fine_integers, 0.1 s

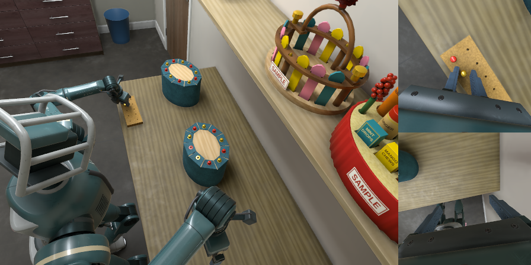R 385 -288 413, 0 0 -100, 0 -100 0, 110. L 276 612 39, 23 24 -94, 71 -70 -1, 26. Base. Camera 263 -437 1080, 26 56 -79, 94 -33 7
38491,-28783,41293,-31414,2,-4,11000,27613,61210,3856,-27352,-11456,-4662,2642,0,0,0

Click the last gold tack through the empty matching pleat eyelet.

38486,-28778,41296,-31413,2,-4,11000,27609,61206,3842,-27360,-11451,-4656,42,24,-8,-3
